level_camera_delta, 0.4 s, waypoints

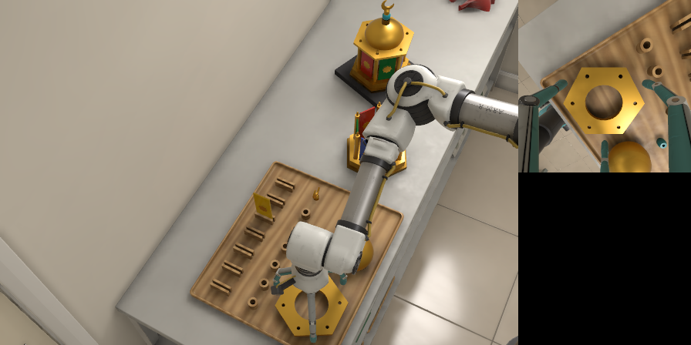R 10 1382 554, 1 100 1, -1 -1 100, 165, tips 0 -89 200, 77 45 200, -77 45 200. Base. Camera 2274, -7 83 55, 100 8 0

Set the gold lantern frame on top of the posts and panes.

R501514500499500501499t500500500i499500500m500500500 B500500500
